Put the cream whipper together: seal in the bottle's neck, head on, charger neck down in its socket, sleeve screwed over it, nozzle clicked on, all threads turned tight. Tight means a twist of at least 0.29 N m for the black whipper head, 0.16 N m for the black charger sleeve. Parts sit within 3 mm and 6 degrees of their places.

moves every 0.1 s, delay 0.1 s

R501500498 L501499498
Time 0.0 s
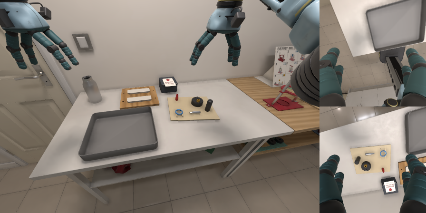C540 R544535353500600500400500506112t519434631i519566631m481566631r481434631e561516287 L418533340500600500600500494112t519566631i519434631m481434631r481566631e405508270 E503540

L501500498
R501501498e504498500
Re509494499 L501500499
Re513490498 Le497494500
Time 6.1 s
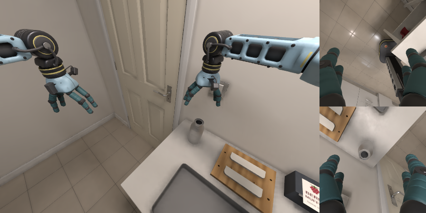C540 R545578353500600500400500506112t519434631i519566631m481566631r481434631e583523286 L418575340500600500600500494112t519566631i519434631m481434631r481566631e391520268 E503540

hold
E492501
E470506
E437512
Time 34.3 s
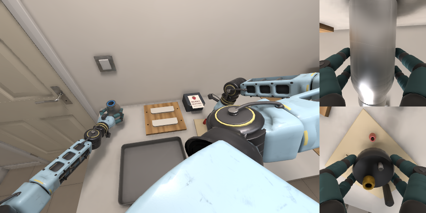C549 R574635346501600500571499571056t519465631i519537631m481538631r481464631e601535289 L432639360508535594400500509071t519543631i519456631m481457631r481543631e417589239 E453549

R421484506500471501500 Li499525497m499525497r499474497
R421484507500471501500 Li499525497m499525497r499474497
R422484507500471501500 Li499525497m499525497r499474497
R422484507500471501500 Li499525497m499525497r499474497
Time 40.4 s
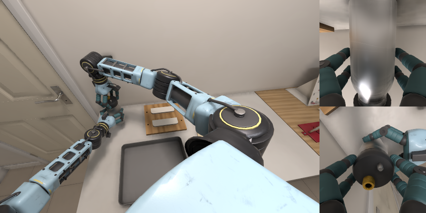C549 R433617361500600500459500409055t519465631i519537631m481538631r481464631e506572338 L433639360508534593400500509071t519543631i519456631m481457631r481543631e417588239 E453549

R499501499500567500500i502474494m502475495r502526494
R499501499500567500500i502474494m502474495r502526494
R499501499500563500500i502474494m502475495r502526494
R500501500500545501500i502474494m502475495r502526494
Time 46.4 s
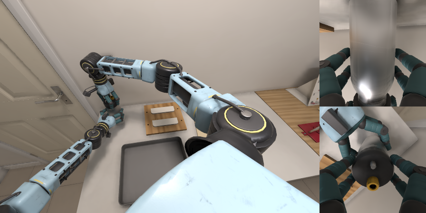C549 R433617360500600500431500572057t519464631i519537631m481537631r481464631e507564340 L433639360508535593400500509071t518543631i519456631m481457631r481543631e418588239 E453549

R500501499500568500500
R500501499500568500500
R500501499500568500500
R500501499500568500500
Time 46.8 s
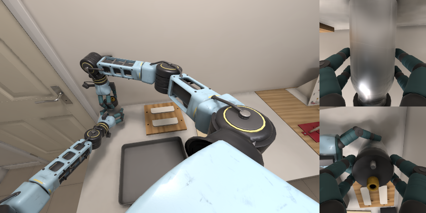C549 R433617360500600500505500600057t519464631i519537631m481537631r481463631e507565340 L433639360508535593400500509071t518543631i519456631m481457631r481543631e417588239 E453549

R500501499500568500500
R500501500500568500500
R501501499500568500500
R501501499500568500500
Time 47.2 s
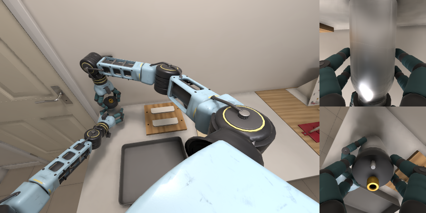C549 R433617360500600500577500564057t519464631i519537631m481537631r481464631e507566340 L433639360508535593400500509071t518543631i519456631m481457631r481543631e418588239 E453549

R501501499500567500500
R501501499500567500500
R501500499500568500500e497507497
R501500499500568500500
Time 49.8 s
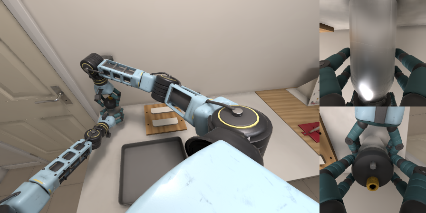C549 R433618360500600500400500496061t519462630i519539631m481539631r481461631e505575336 L433639360508535593400500509071t518543631i519456631m481457631r481543631e418588239 E453549

R500499499500454500500
R501499499500439500500i500503500m500503500r500496500
R501499499500434500500t500499500r500499500
R501498499500433500500
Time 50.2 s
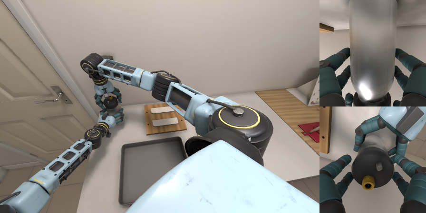C549 R433618361500600500417500444073t519455630i519544631m481544631r481456631e506573337 L433639360508535593400500509071t518543631i519456631m481457631r481543631e418588239 E453549

R500498498500433500500
R500499499500433500500
R500499499500432500500
R501499499500432500500
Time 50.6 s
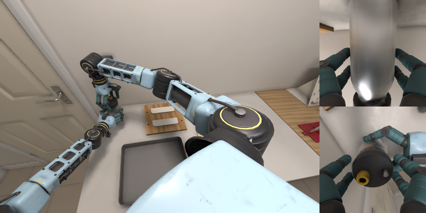C549 R433618360500600499484499401073t519455630i519544631m481544631r481456631e506571338 L433639360508535593400500509071t518543631i519456631m481457631r481543631e418588239 E453549

R501499498500432500500
R501499498500433500500
R500500498500433500500
R500499499500433500500
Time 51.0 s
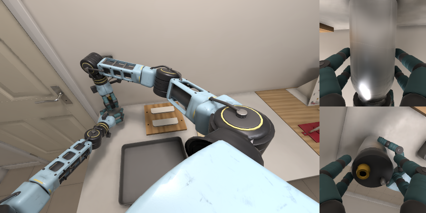C549 R434618360500600499562499422073t519455630i519544631m481544631r481456631e507569339 L433639360508535593400500509071t518543631i519456631m481457631r481543631e418588239 E453549

R500499499500432501500
R501499499500432501500
R501500499500432500500
R501499499501433500500
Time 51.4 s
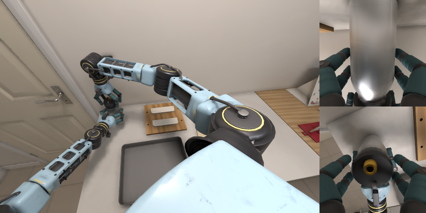C549 R433618360500600499600500493073t519455630i519544631m481544631r481456631e507567339 L433639360508535593400500509071t518543631i519456631m481457631r481543631e418588239 E453549

R500499499500433500500
R500499498500433500500
R500500498500432500500e498500499
R500499499500432500500
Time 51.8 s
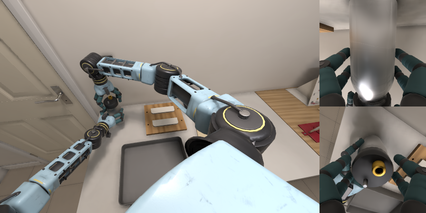C549 R433618360501600500573500568073t519455630i519544631m481544631r481456631e507566339 L433639360508535593400500509071t518543631i519456631m481457631r481543631e418588239 E453549

R501499499500432500500
R501499499500433500500
R501500499500433500500
R500499499500433500500
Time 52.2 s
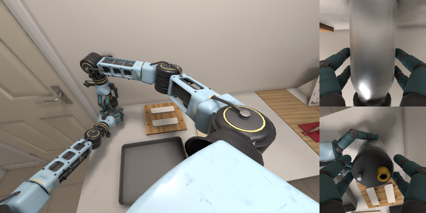C549 R434618360500600500499500600073t519455630i519544631m481544631r481456631e507565340 L433638360508535593400500509071t518543631i519456631m481457631r481543631e417588239 E453549

R500499499500432500500
R500499498500432500500
R500500498500436500500
R500500498500456500500
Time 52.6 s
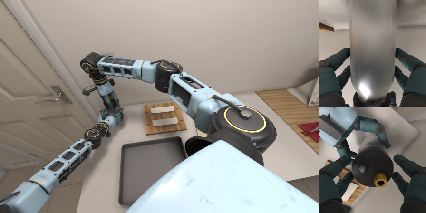C549 R433618360500600500426500567073t519455630i519544631m481544631r481456631e508564340 L433638360508535593400500509071t518543631i519456631m481457631r481543631e417588239 E453549

R500499499500478500500
hold
hold
hold
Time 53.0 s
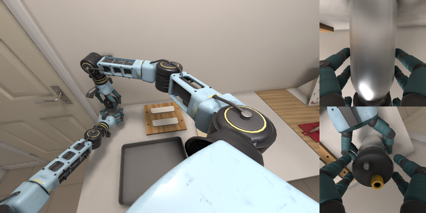C549 R433618361500600500410500543073t519455630i519544631m481544631r481456631e508564340 L433638360508535593400500509071t518543631i519456631m481457631r481543631e417588239 E453549

R501500498t500506500i500495500m500495500r500506500
hold
R501500498500501500500t500506500i500495500m500495500
R500500499500502500500t500506500i500495500m500495500r500505500
Rt500506500i500495500m500495500r500505500
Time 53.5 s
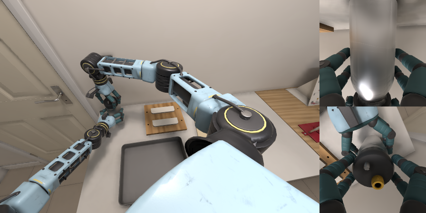C549 R433618360500600500410500544062t519462631i519540631m481540631r481461631e508564340 L433638360508535593400500509071t518543631i519456631m481457631r481543631e417588239 E453549

Rt500500501i500500501m500500501r500505500
R500500498500501500500t500504500i500494500m500494500r500506500
R500500499500505500500t500509499i500487499m500487499r500512499 Lt501484499i499525497m499525497r499475496
R500501499500524500500t500513498i500481497m500481497r500518497
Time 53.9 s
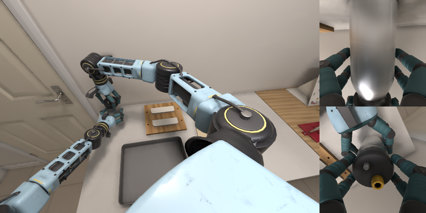C549 R433618360500600500411500545060t519462631i519539631m481538631r481463631e508564340 L433639360508535593400500509071t518543631i519456631m481457631r481543631e417588239 E453549

R500501499500546500500 Li499525497m499525497r499475496
R500501499500561500500m500483497 Li499525497m499525497r499475497
R500501499500566500500
R500501499500567500500
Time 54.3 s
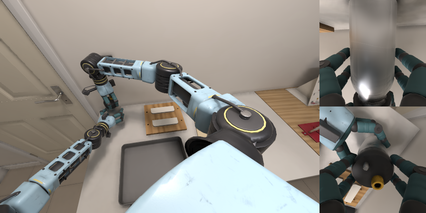C549 R433618360500600500447500585058t519463631i519537631m481537631r481463631e507564340 L433638360508535593400500509071t519543631i519456631m481457631r481543631e417588239 E453549

R499501499500568500500
R499501499500568500500
R500501499500568500500e497505498
R500501499500568500500
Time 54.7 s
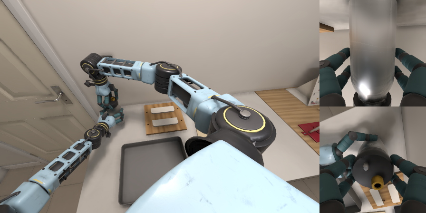C549 R433618360500600500526500596058t519463631i519537631m481537631r481463631e507565340 L433638360508535593400500509071t519543631i519456631m481457631r481543631e417588239 E453549

R500501499500568500500
R500501499500567500500
R500500500500567500500
R500500500500567500500
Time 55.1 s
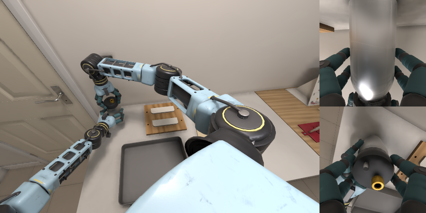C549 R433618360500600500589500546058t519464631i519537631m481537631r481464631e507567340 L433639360508535593400500509071t519543631i519456631m481457631r481543631e417588239 E453549

R500500500500568500500
R500501499500568500500e496507497
R500501499500568500500
R501501499500568500500
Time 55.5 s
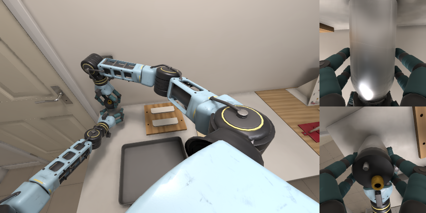C549 R433619360500600500594500466058t519464631i519537631m481537631r481464631e507568339 L433639360508535593400500509071t519543631i519456631m481457631r481543631e418588239 E453549

R501500499500567500500
R501500499500567499500
R501500499500567499500
R501500499500568500500
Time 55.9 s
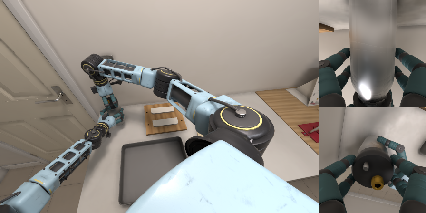C549 R433619360500600500539500408058t519463631i519537631m481537631r481463631e507570338 L433639360508535593400500509071t519543631i519456631m481457631r481543631e418588239 E453549

R501500499500568500500
R501500499500568500500
R501500499500568500500
R501500498500567500500
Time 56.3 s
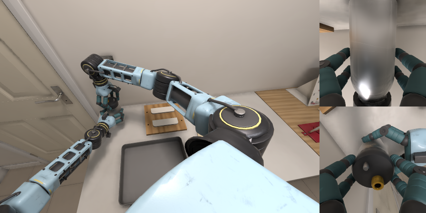C549 R433619361500600500459500409058t519464631i519537631m481537631r481464631e506572338 L433639360508535593400500509071t519543631i519456631m481457631r481543631e418588239 E453549

R500500499500567500500
R500500499500567500500e495508494
R500500498500564501500
R500500498500545501500
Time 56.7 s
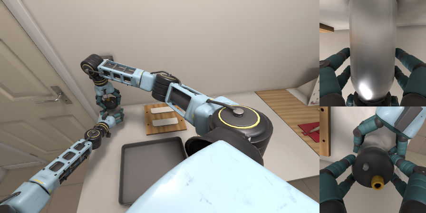C549 R433619360500600500405500468058t519464631i519537631m481537631r481464631e505574337 L433639360508535593400500509071t519543631i519456631m481457631r481543631e417588239 E453549

R500500498500523500500
R500500499500507500500
hold
hold
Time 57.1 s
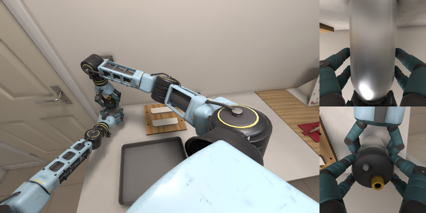C549 R433619361500600500400500498058t519464631i519537631m481537631r481464631e505575336 L433639360508535593400500509071t519543631i519456631m481457631r481543631e418588239 E453549

Rt499509500i500487499m500488499r500513499
R500499498500499500500t500503500i500496500m500496500r500504500
R500499498500497500500t500499500i500501500m500501500r500499500
R500499499500493500500t500497500i500503500m500503500r500497500
R500499499500475500500t500495500i500505500m500505500r500495500
R500499499500456500500t500493500i500507500m500507500r500493500
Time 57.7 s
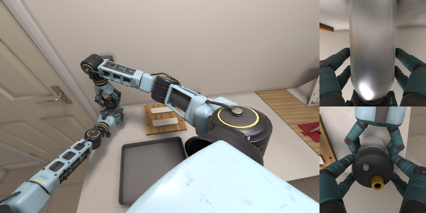C549 R433619360500600500400500494062t519462631i519539631m481539631r481461631e505575336 L433639360508535593400500509071t519543631i519456631m481457631r481543631e418588239 E453549

R500499499500441500500t500495500i500504500m500504500r500495500
R501499499500436500500t500498500
R501499499500435500500r500499500
R501499498500435500500
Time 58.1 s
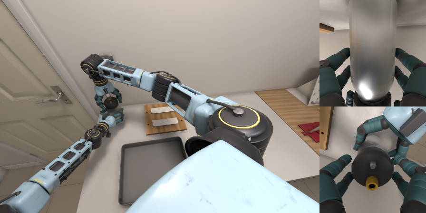C549 R433619361500600500422500438073t519456631i519544631m481544631r481456631e506573337 L433639360508535593400500509071t519543631i519456631m481457631r481543631e418588239 E453549

R500499498500435500500
R500499499500435500500
R500499499500435500500
R500499499500435500500
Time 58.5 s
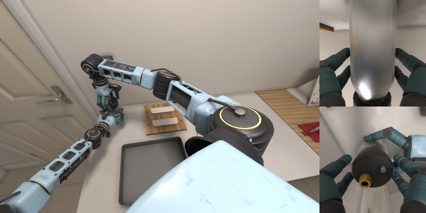C549 R433619360500600500490500401073t519456631i519544631m481544631r481456631e506571338 L433639360508535593400500509071t519543631i519456631m481457631r481543631e418588239 E453549

R500499498500435500500
R500499498500435500500
R500499498500435500500
R500500499500435500500
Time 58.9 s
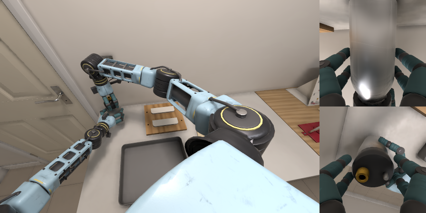C549 R433619360500600499564499423073t519456631i519544631m481544631r481456631e507569338 L433639360508535593400500509071t519543631i519456631m481457631r481543631e418588239 E453549

R500499499500435500500
R501499499500439500500
R501499498500457500500
hold
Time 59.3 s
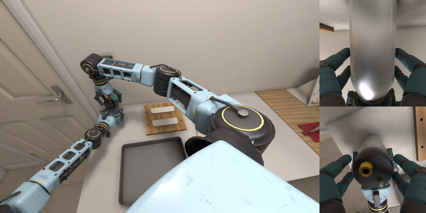C549 R433619361501600499600499491073t519456631i519544631m481544631r481456631e507568339 L433639360508535593400500509071t519543631i519456631m481457631r481543631e418588239 E453549

hold
hold
hold
R500500499t500505500i500495500m500495500r500505500
hold
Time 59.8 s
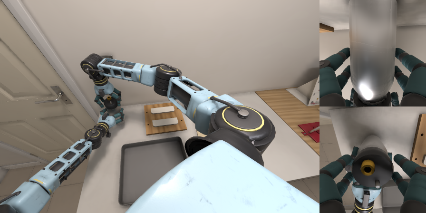C549 R433619360501600500600499510073t519456631i519544631m481544631r481456631e507567339 L433639360508535593400500509071t519543631i519456631m481457631r481543631e418588239 E453549

R500500499500501500500t500505500r500505500
Rt500505500i500495500m500495500r500505500
R499500499500502500500t500505500i500495500m500495500r500505500
Rt499500500i500495500m500495500r500501500
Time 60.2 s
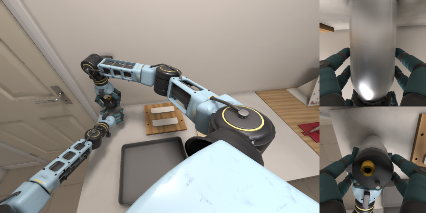C549 R433619361501600499600500509062t519461631i519539631m481539631r481460631e507567339 L433639360508535593400500509071t519543631i519456631m481457631r481543631e418588239 E453549

R500500499501502500500t500502500i500498500m500497500r500503500
R500500499501505501500t500505499i500492499m500492499r500508499
R500500499500521501500t500508499i500489499m500489499r500511499
R500500499500539500500m500488499
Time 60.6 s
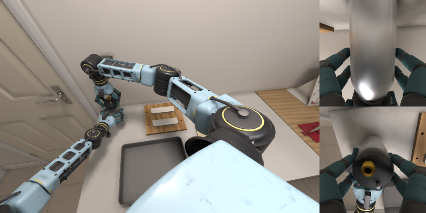C549 R433619361500600500600500506059t519463631i519538631m481538631r481462631e507567339 L433639360508535593400500509071t519543631i519456631m481457631r481543631e418588239 E453549

R500500499500552500500t500506500
R500500499500557500500e496506497
R500500499500558500500m500489499
R500500499500558500500
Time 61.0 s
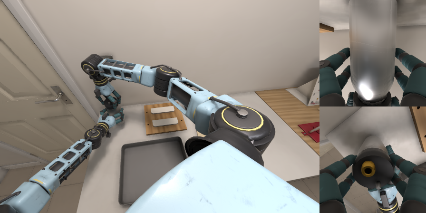C549 R433619361500600500589500454058t519464631i519537631m481538631r481463631e507569339 L433639360508535593400500509071t519543631i519456631m481457631r481543631e418588239 E453549

R500500499500558500500
R500500499500558500500
R499500499500559500500
R499500499500559500500
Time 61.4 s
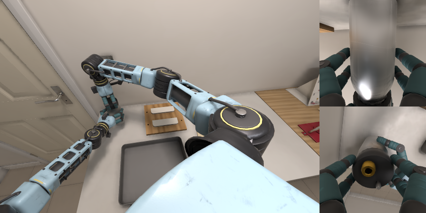C549 R433619361500600500537500407058t519464631i519537631m481538631r481463631e506570338 L433639360508535593400500509071t519543631i519456631m481457631r481543631e418588239 E453549

R499500499500558500500
R500500499500555500500
R500500499500538500500
R500500500500520500500
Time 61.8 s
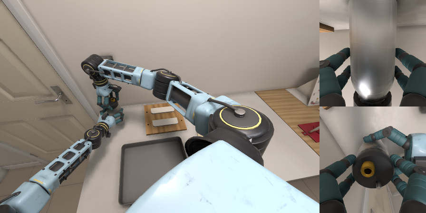C549 R433619361500600500469500405058t519464631i519537631m481538631r481463631e506572338 L433639360509535593400500509071t519543631i519456631m481457631r481543631e417588239 E453549

hold
hold
hold
Rt500503500i500495500m500495500r500503500
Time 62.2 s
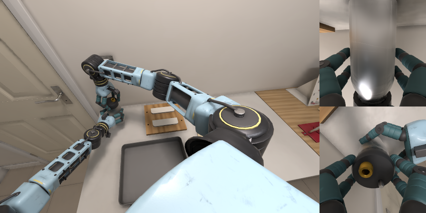C549 R433620361500600499453500412057t519464631i519537631m481537631r481465631e506572338 L434639360510535593401500510071t519543631i519456631m481457631r481543631e418588239 E453549

Rt500499500i500499500m500501500r500500499
Rt500498500i500502500m500502500r500498500
Rt500496500i500504500m500504500r500496500
Rt500493500i500506500m500506500r500492500
Ri500506500
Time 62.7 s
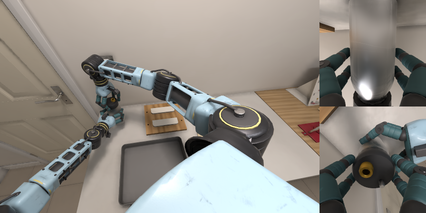C549 R433620361500600500453500412063t519461631i519540631m481540631r481463631e506572338 L433639360509535593400500510071t519543631i519456631m481457631r481543631e417588239 E453549

Rt500497500m500503500
Ri500501500r500498500
hold
hold
R500493498t500512500i500489500m500489500r500513500
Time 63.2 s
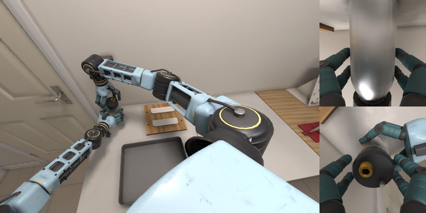C549 R433620361500600500452499412073t519456631i519545631m481544631r481456631e506572338 L433639360508535593400500509071t519543631i519456631m481457631r481543631e418588239 E453549

R500486498
R500471499t500512500i500489500m500489500r500512500
R501460499t500501500i500499500m500499500r500501500
R504455497500502500500t500516497i500474495m500474495r500524495
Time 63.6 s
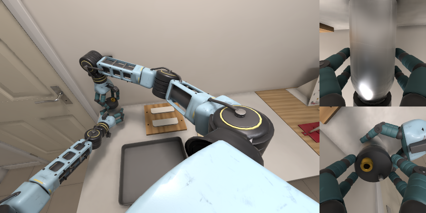C549 R433614361500600499453499412057t519465631i519538632m481537632r481465631e506571338 L434639359508535593400500509071t519543631i519456631m481457631r481543631e418588238 E453549

R510462496500504499500t500520495i500470492m500469492r500530492
R522479494499508498500t500521494i500470490m500470490r500530490
R536494493498512497500t500501502i500501502m500502502r500497503e531498514
R551508490497517496500t500507499i500490498m500491498r500508498e550498518
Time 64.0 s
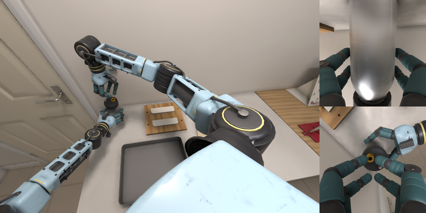C549 R438602360501600499447500415007t519486626i519509625m481508625r481493624e508566340 L434639360508535593400500509071t519543631i519456631m481457631r481543631e418588239 E453549

R563516487496520495500t500493504i500512506m500513506r500486506e561499517
R571521485495523494500
R574522484494524494500
R574522485493525495500
